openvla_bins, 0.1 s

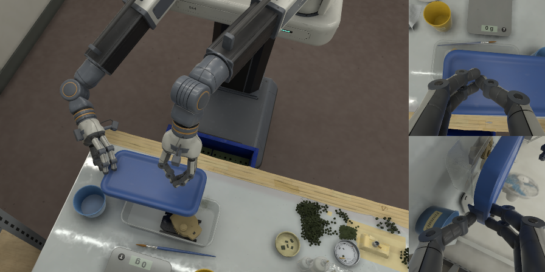R -270 93 992, 42 89 -17, 49 -37 -79, 13, tips 0 -9 143, 12 24 146, -12 19 147. L -71 108 899, -17 80 57, -97 -25 6, 0, tips 0 6 145, 12 -3 146, -12 -3 146. Camera 1039, 6 -48 -88

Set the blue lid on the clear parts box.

134 137 124 128 128 128 0 128 128 128 128 128 128 128 128 128 128 128 128 128 128 128 0 128 128 128 128 128 128 128 128 128
